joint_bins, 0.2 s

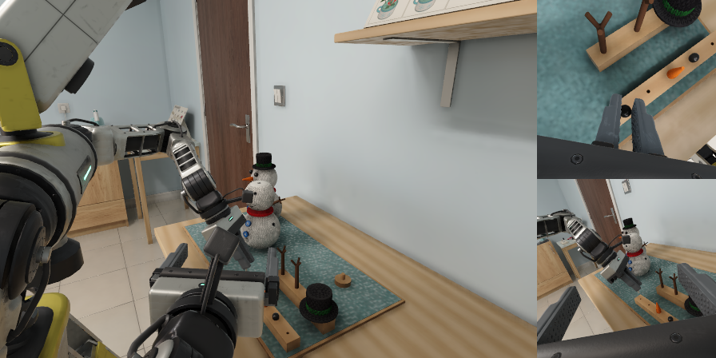R joints -19 24 37 143 -67 76 -41, 285 -179 270, 41 91 -7, 91 -41 -5, 110. L joints 84 45 -105 130 -132 60 57, 386 72 88, 40 -32 -86, -64 -77 -1, 13. Torso joints 386. Base. Camera 205 -544 498, 35 89 -31, 93 -37 -2

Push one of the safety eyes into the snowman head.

128 128 128 128 128 128 128 255 155 130 133 133 161 150 96 0 128 128 128 128
